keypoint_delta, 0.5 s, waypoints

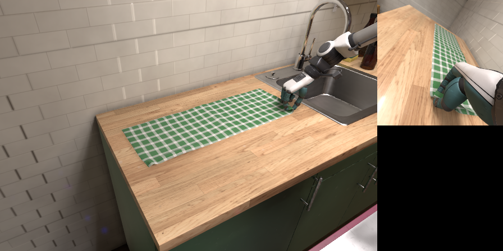R 404 535 888, 0 100 0, -99 0 -15, 7, tips 15 31 124, 15 62 125, 7 44 74, -10 40 66. Camera 555, 0 57 82, 100 0 0

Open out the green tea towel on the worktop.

R526497508514501503487501499t500491500i500509500m500500500r500500500
